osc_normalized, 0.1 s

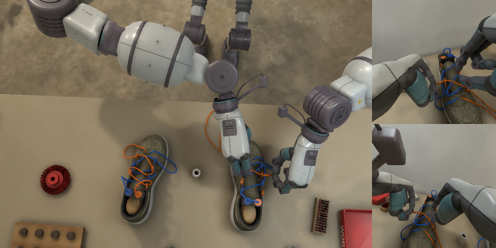R 824 134 132, 38 40 -83, 91 -1 41, 3, tips 21 41 153, 24 75 155, 8 54 93. L 833 222 80, 16 -31 -94, -97 -23 -9, 0, tips 24 -48 133, 28 -64 136, 9 -55 79. Base. Camera 980 5 1023, -27 -6 -96, -16 99 -1

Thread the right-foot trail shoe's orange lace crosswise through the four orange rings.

[0.000, 0.000, 0.000, 0.000, 0.000, 0.000, 0.95, 0.000, 0.000, 0.000, 0.000, 0.000, 0.000, 0.000, 0.000, 0.000, 0.005, 0.024, -0.002, 0.000, 0.000, 0.000, 1.00, 0.000, 0.000, 0.000, 0.000, 0.000, 0.000, 0.000, 0.000, 0.000, 0.000, 0.000, 0.000]
